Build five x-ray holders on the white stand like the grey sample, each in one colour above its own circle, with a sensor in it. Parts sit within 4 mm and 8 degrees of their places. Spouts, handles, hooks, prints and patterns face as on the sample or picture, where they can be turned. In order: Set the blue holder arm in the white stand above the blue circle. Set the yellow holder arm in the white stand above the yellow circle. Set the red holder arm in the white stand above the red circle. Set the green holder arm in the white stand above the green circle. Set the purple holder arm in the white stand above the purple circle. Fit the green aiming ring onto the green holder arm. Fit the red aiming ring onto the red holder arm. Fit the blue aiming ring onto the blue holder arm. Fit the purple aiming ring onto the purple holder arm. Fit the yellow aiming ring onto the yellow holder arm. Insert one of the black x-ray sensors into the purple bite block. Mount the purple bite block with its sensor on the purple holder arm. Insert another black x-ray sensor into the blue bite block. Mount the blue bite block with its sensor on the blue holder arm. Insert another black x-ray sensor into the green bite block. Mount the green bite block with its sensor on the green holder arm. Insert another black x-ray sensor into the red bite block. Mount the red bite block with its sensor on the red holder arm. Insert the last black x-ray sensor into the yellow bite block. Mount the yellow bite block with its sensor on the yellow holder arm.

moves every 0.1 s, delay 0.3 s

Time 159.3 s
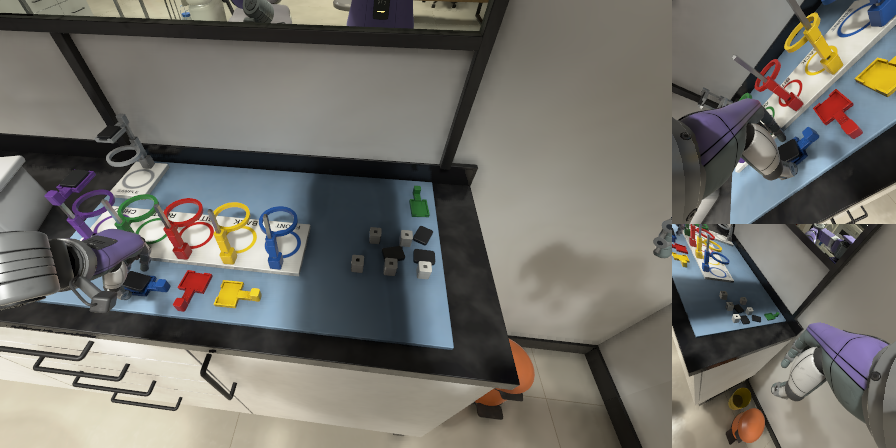C549 R599572301500600500455500589017t515525625i515569626m506544574r490540566e622516208 L413614321478598503485500401025t514481625i515426626m507456571r490459563e373531246 E506549

L500495500
L500491499t500496500i500504500
L500491499500501500500t500491500i500510500
L501494500500501499500t500487500i501514500
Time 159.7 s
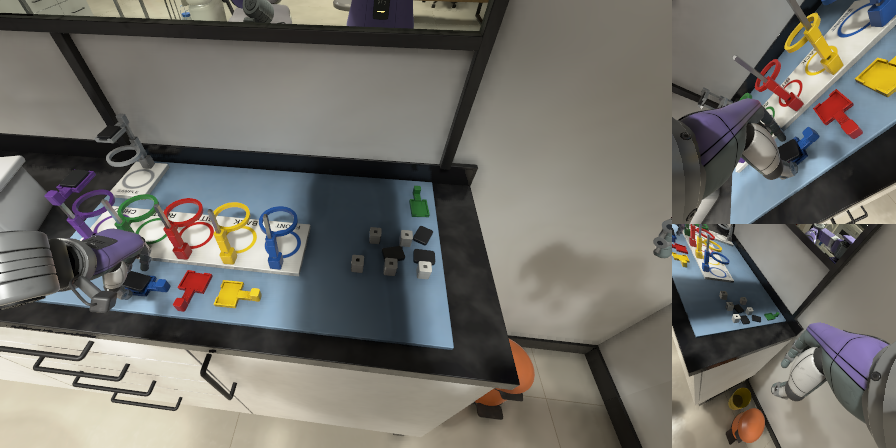C549 R599572301500600500455500589017t515525625i515569626m506544574r490540566e622516208 L413613321478598503485500401024t515480625i515426626m507457574r490460566e373531246 E506549

Lt500488500i501513500
L500499500t500495500i501507500
Lt500495500i500504500
Lt500496498i501506498r500500499
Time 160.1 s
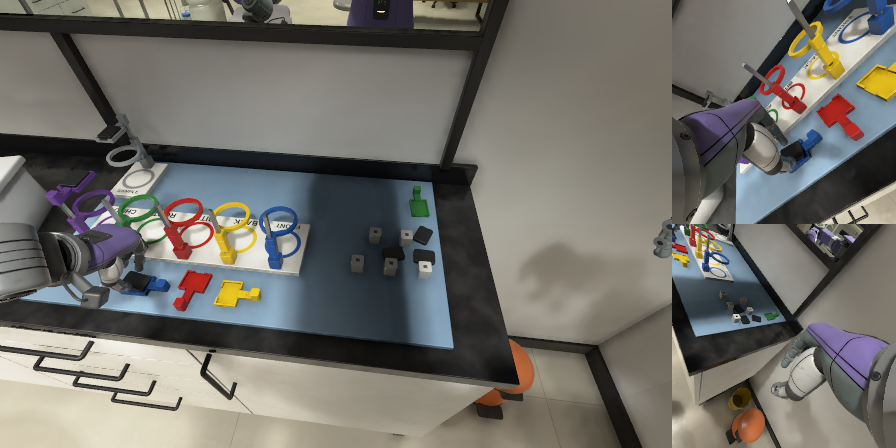C549 R599572301500600500455500589017t515525625i515569626m506544574r490540566e622516208 L413610321479598503484500401008t515470625i515437626m507457574r490460566e373530245 E506549

L501501500t500498500i500501500r500499500
Lt500499500r500499500
L500503500r500500501
L500504500
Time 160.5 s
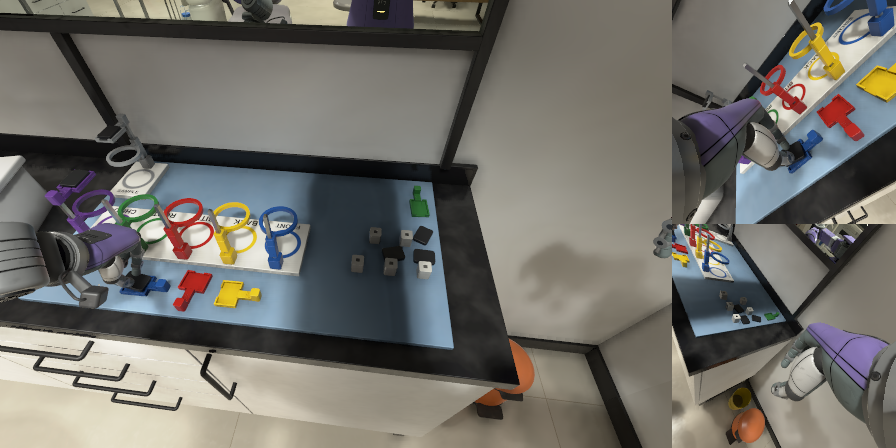C549 R599572301500600500455500589017t515525625i515569626m506544574r490540566e622516208 L413610321479598503484500401000t515463624i516445625m507457574r490460566e373530244 E506549

L500505500
L500504500
L499506500
L499508500
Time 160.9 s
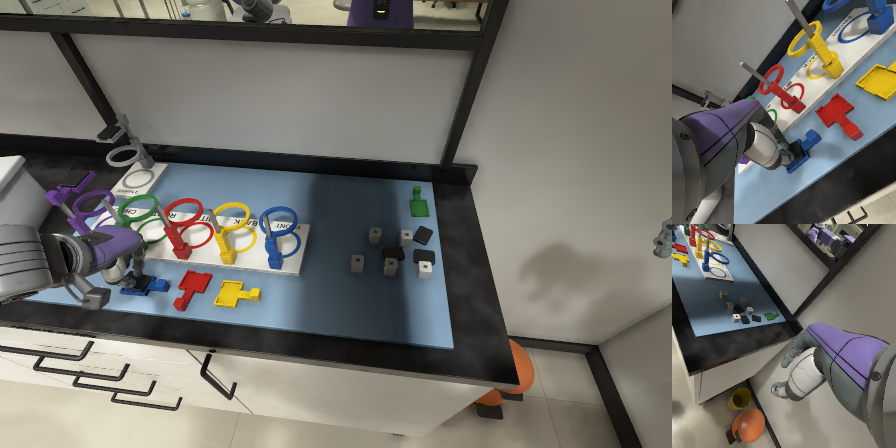C549 R599572301500600500455500589017t515525625i515569626m506544574r490540566e622516208 L413611321479598504484500401000t515463625i516443626m507457574r490460567e373530245 E506549

L498509499i500500499
L497510499i500499500
L497510499i500498500
Lt501501500
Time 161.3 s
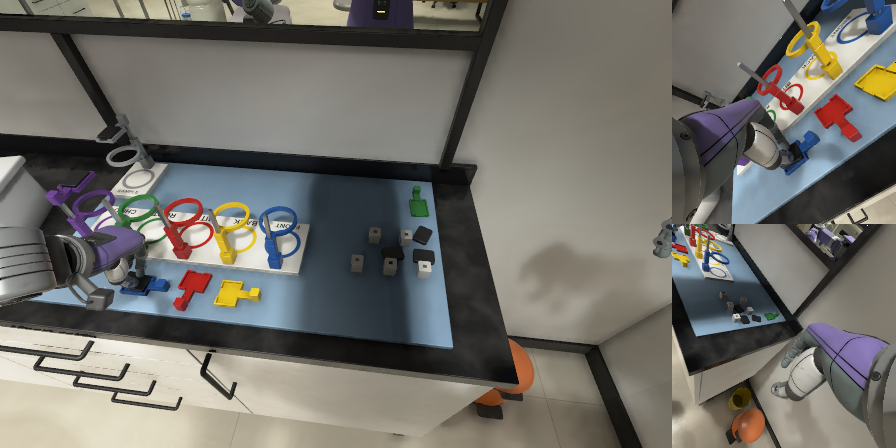C549 R599572301500600500455500589017t515525625i515569626m506544574r490540566e622517208 L413612321479598504484501401000t515463624i516445625m507457574r490460567e373531246 E506549

hold
Lt502502501i500497501
L497506499t502500500i500498500r500500499
L497501499t502496499i500503499m500500499r500500498
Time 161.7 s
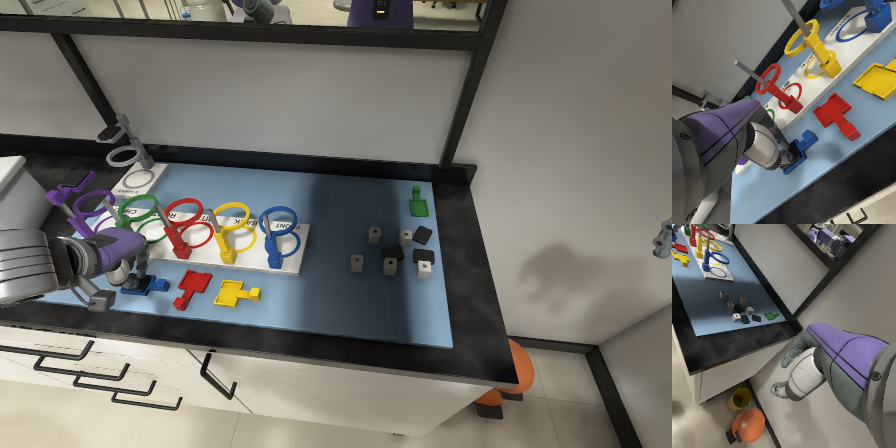C549 R599572301500600500455500589017t515525625i515569626m506544574r490540566e622517208 L413613321479598504484501401000t514462624i516445625m507457574r490460567e373531246 E506549

L498495499499500500500t502495499i501504499m500500498r500500497
L499488500500501500500t501503500i500497500r500500498
L501484500500505499500t500518502i499482502m499500500r500500501
L502486500498514498500t500527501i498474501m500500502r500500502
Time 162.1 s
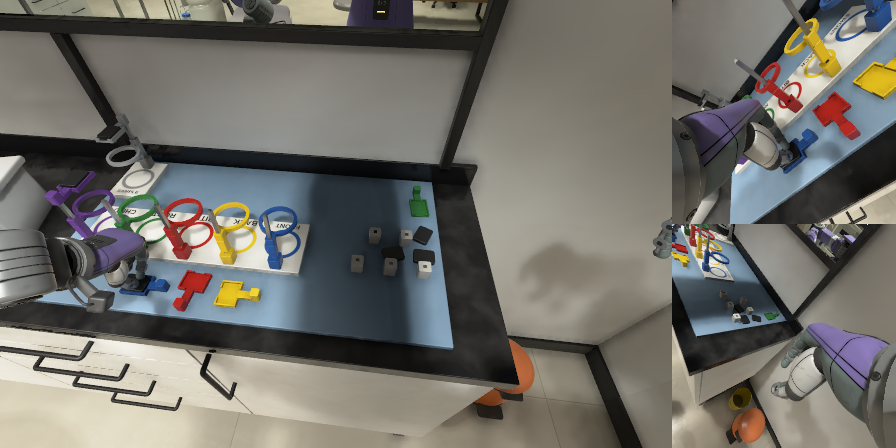C549 R599572301500600500455500589017t515525625i515569626m506544574r490540566e622516208 L413612320479598503484500401000t515459623i517446624m507457573r490460565e373531245 E506549

L501490500496523497500t500523501i499478501m500500502e498497487
L499494502495528497500e499499490
L498496503495530496500i500496500
L498498503495531497500
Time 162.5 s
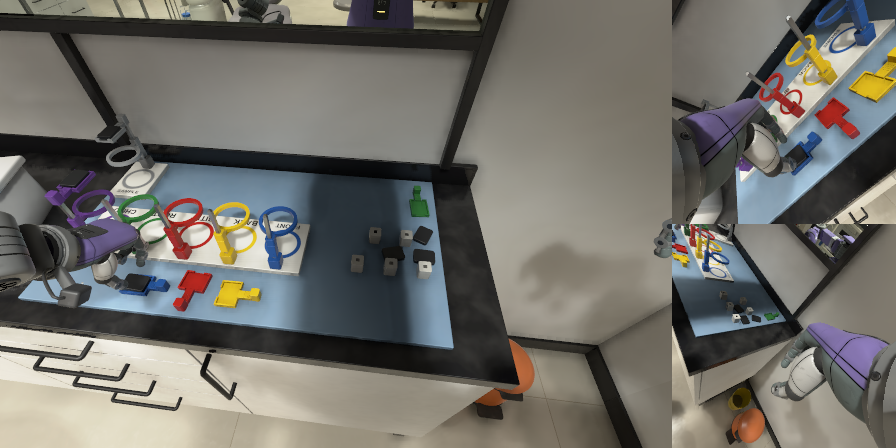C549 R599572301500600500455500589017t515525625i515569626m506544574r490540566e622516208 L414607321482598504467497406028t515483625i515422626m506457574r490460566e373529241 E506549

L498499502495532497500
L499500502494533498500
L499501502493534498500
L500503503494533499500
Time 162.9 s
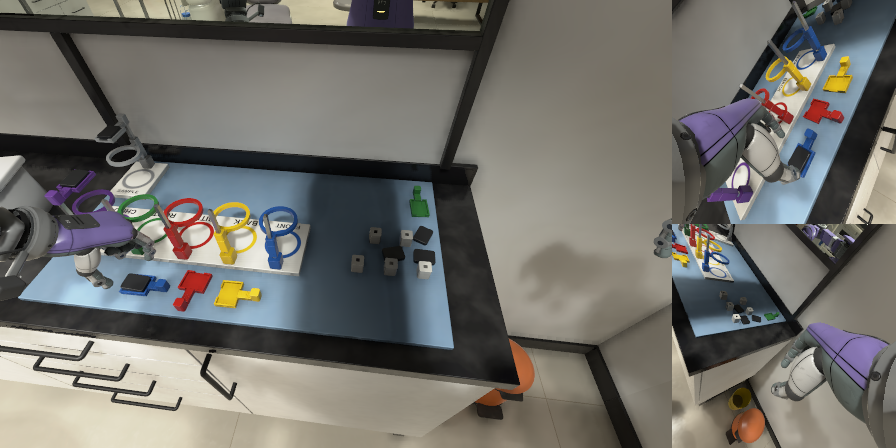C549 R599572301500600500455500589017t515525625i515569626m506544574r490540566e622516208 L413606322488599503431494428035t515488625i515418626m506457574r490460566e373529242 E506549

L500505503494532500500
L500508502495525501500
L500511501497517501500
L500509500498508500500
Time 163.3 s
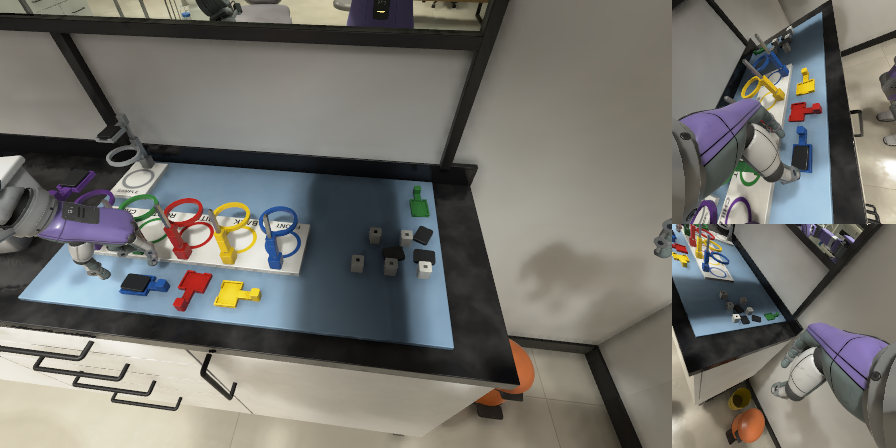C549 R599572301500600500455500589017t515525625i515569626m506544574r490540566e622516208 L412606322490599500408491463035t515488625i515418626m506457574r490460566e374530249 E506549

L500505499
L500501500
hold
hold
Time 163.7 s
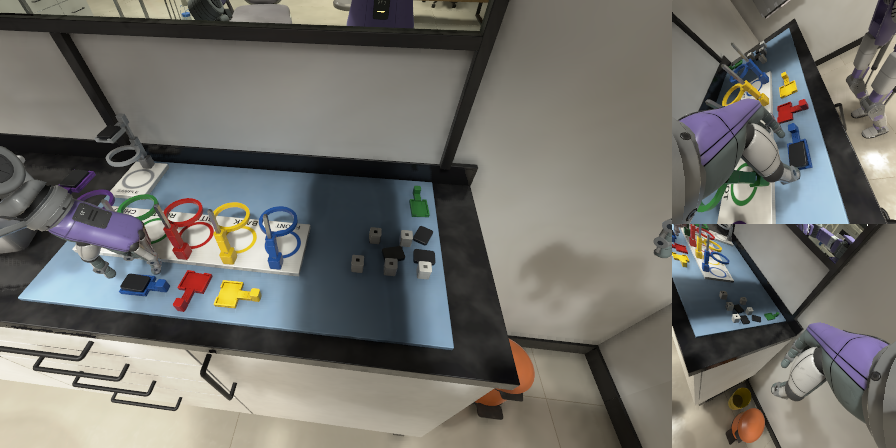C549 R599572301500600500455500589017t515525625i515569626m506544574r490540566e622516208 L413610323490599498402489483035t515488625i515418626m506457574r490460566e376533257 E506549

hold
L500505500
L499510500501500501500t500496500i500503500
L499513501t500493500i500505500
L500511501
L501507500t500495500i500505500
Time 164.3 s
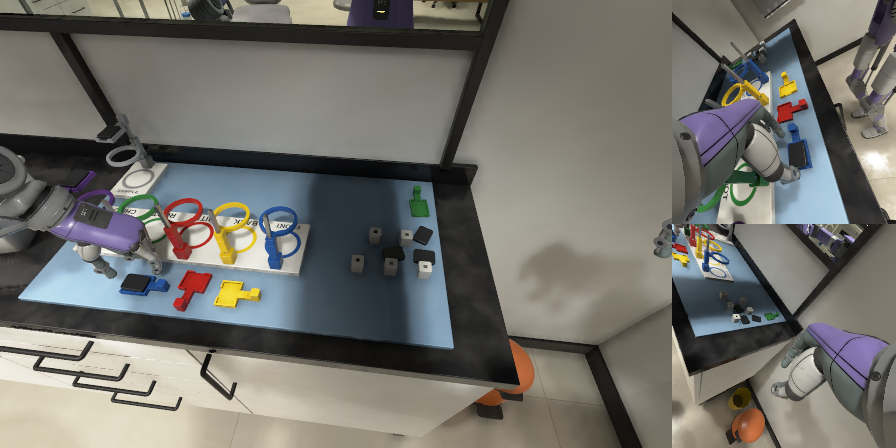C549 R599572301500600500455500589017t515525625i515569626m506544574r490540566e622516208 L412611323489599498402489483035t515488625i515419626m506457574r490460566e376533258 E506549

Lt500500499i500506500
Lt500497499i500503499
Lt501491498i501508498m500500498r500500498
L499501500t501483497i501513497m500500497r500500497
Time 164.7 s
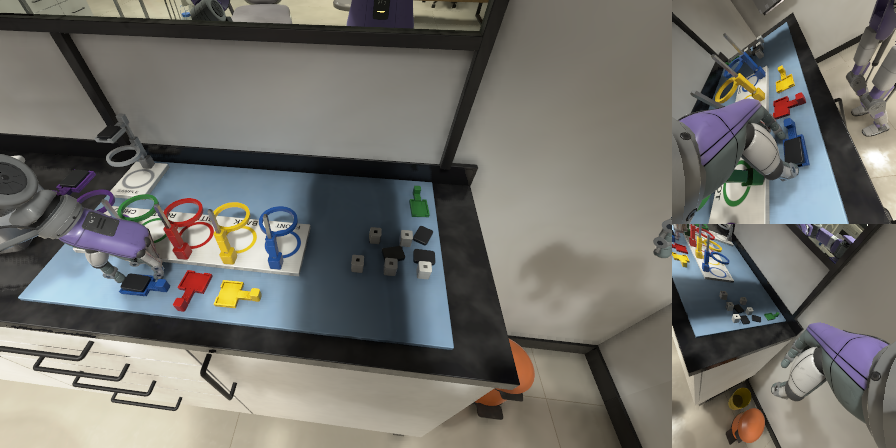C549 R599572301500600500455500589017t515525625i515569626m506544574r490540566e622516208 L412615323489599498402488483027t515483625i515424626m506457574r490460566e376534259 E506549

Lt502480496i502517497m500500497r500500497
Lm500500497r500500497
Lt501482496i502517496m500500497r500500497
Lm500500497r500500497
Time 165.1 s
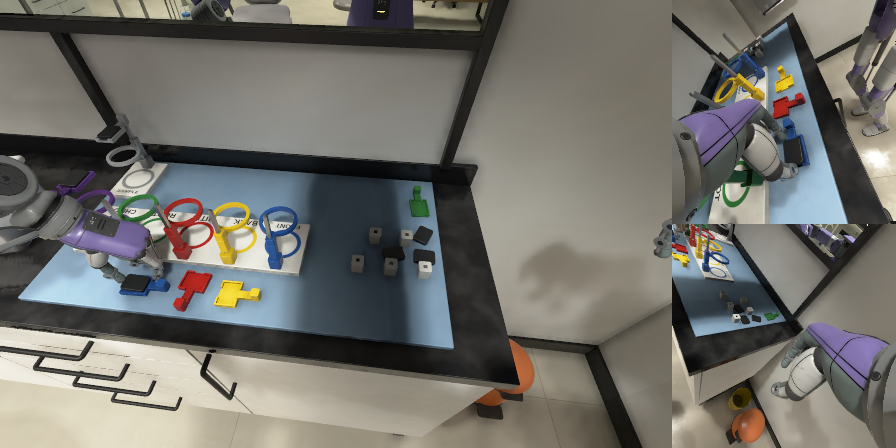C549 R599572301500600500455500589017t515525625i515569626m506544574r490540566e622516208 L412615323489599499402489483024t515481624i515426625m506457572r490460564e376534259 E506549

Lm500500497r500500497
Lm500500497r500499497
L500500500500500500500m500500497
hold
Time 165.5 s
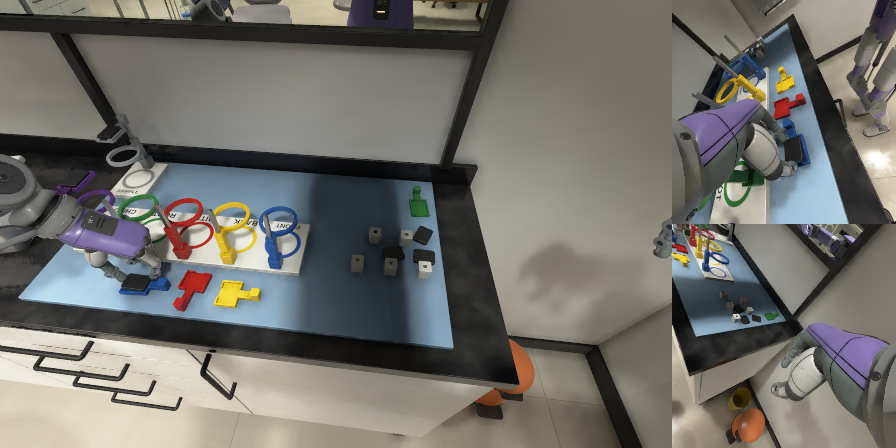C549 R599572301500600500455500589017t515525625i515569626m506544574r490540566e622516208 L412614323489599499402489483021t516479624i516429624m506456568r490460560e376534259 E506549

Lm500499498r500499498
hold
Lt500486497i501513497m500499499r500499499
Lt500494499i500505499m500501500r500500501
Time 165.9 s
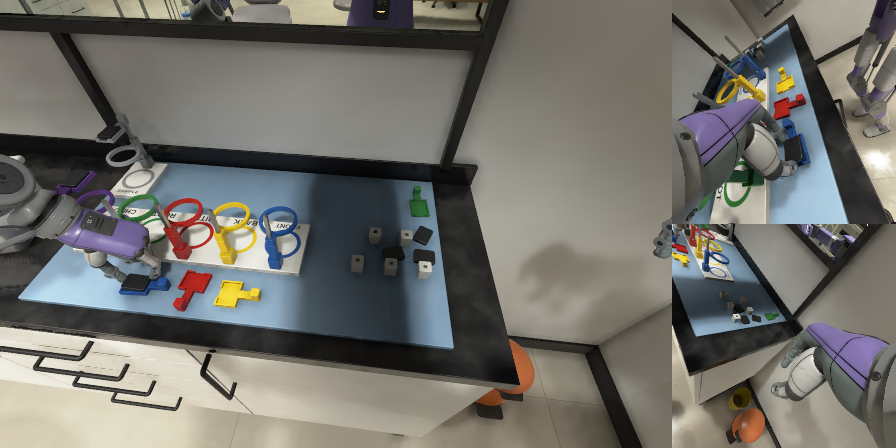C549 R599572301500600500455500589017t515525625i515569626m506544574r490540566e622516208 L412614323490599499402490483021t516478624i516429625m506456565r490459557e376534258 E506549

Lt500501500i500499500m500501501r500501501
Lr500501501
Lt500502500i500498500
Lt500502500i500497500
